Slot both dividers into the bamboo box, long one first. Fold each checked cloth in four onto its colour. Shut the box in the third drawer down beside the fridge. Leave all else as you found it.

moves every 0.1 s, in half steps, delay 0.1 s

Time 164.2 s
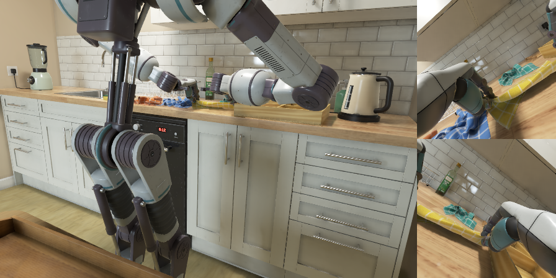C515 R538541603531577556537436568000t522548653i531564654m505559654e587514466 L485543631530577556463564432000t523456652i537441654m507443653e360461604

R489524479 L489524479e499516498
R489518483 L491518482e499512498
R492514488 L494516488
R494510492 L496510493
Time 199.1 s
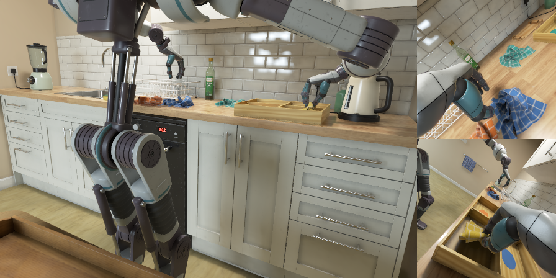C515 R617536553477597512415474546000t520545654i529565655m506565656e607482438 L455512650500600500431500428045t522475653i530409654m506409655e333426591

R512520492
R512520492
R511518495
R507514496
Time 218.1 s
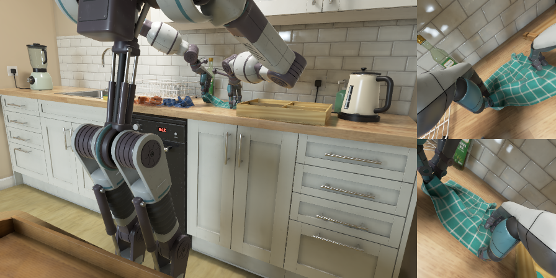C515 R540549641501600501540499592056t521520653i530596654m506596654e575500510 L499537667500600500445500417000t524453653i526434655m506443653e384434611

R500512500
hold
Rt501500500
hold
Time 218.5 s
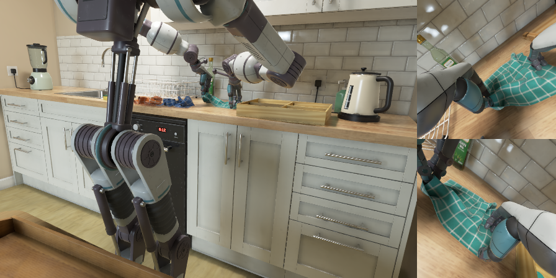C515 R539549641500600500540500592056t521519653i530596654m506596654e575500510 L499537667500600500445500417000t524453653i526434655m506443653e384434611

Rt501502500i500499500m500499500
Rt501505500i500495500m500496500 L501498502
hold
Ri500495500m500496500
Rt501505500i500495500m500496500
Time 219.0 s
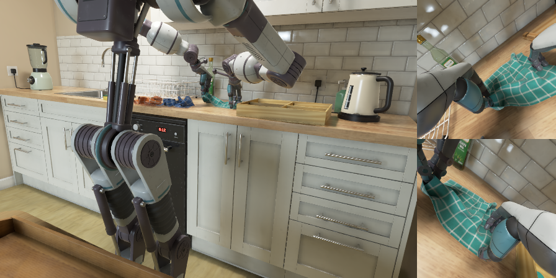C515 R539549641500600500540500592051t521520653i530592654m506592654e575500510 L499537667500600500445500417000t524453653i526434655m506443653e384434611

Ri500495500m500496500
Rt501505500i500495500m500496500
Ri500495500m500496500
Rt501505500i500495500m500496500
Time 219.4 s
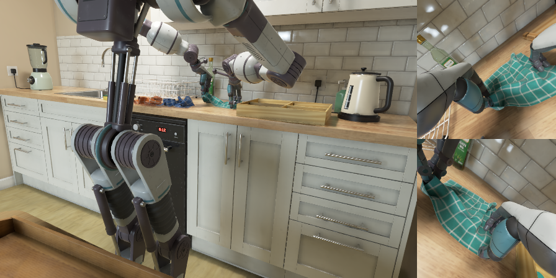C515 R539549641500600500540500592045t521522653i530588655m506587654e575500510 L499537667501600500445500417000t524453653i526434655m506443653e384434611

Rt500505500i500495500m500496501
Rt500505500i500495500m500496501
Rt500506500i500494500m500495500
Rt501506500i500494500m500495500
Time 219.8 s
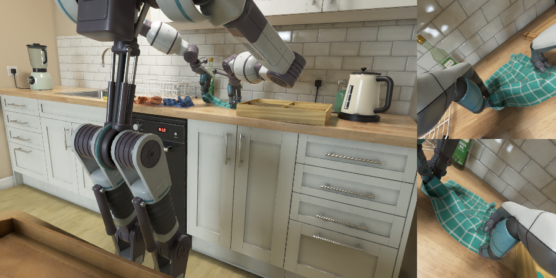C515 R539549641500600500540499592037t521525653i530582655m506582655e575500510 L499537667501600500445500417000t524453653i526434655m506443653e384434611

Rt501506500i500494500m500495500
Rt501506500i500494500m500495500
Rt501506500i500494500m500495500
Rt500507500i500493500m500495500
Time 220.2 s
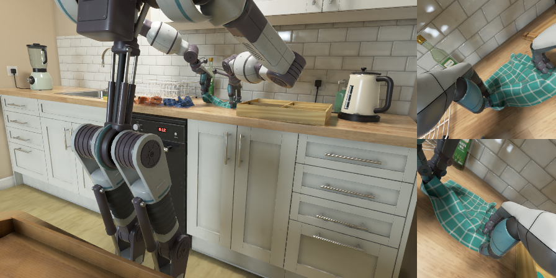C515 R539549641500600501540499592024t521530654i530575655m506575655e575500510 L499537667501600500445500417000t524453653i526434655m506443653e384434611

Rt500507500i500493500m500495500
Rt500507500i500492499m500495500
Rt501507500i500491499m500495500
Rt501504500i500492499m500495500
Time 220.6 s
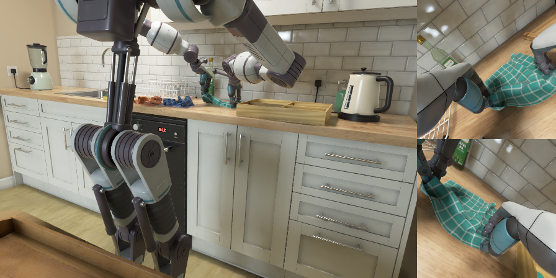C515 R539549642500600501540499592012t521536654i530567655m506570655e575500510 L499537667501600500445500417000t524453653i526434655m506443653e384434611

Rt501501500i500494499m500495500
Rm500495500
Rt501503500i500499500m500497500
Rt501514497i500493498m500498498
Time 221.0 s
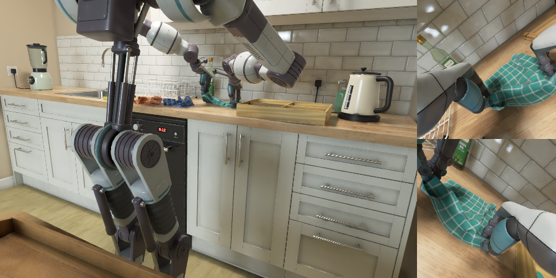C515 R539549641500600500540499592004t521537654i530561654m506563655e575500510 L499537667501600500445500417000t524453653i526434655m506443653e384434611

Rt503525492i499486494m500495496
Rt504531488i499482491m501492495
hold
Rt504528490
